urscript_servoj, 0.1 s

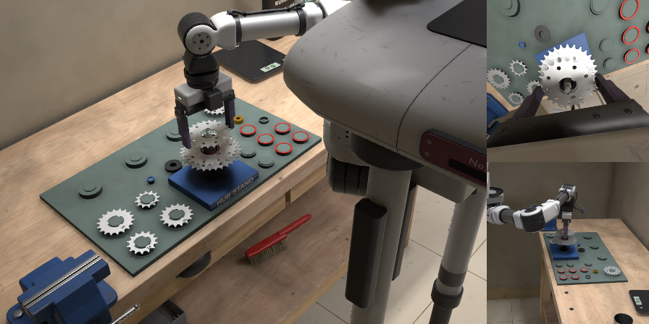R joints 64 101 -78 124 106 -94 71, 624 -1 149, -1 1 -100, -17 -99 -1, 99. Torso joints 662. Base. Camera -149 628 840, 57 -54 -62, -71 -70 -6
servoj([1.1172, 1.7572, -1.3552, 2.1612, 1.8584, -1.6393, 1.2428])
rq_move(26)
set_torso([0.662])
set_base([0.000, 0.000, 0.0000])

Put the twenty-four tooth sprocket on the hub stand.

servoj([1.0979, 1.7441, -1.3747, 2.1215, 1.8941, -1.6597, 1.2325])
rq_move(70)
set_base([0.000, 0.000, 0.0001])
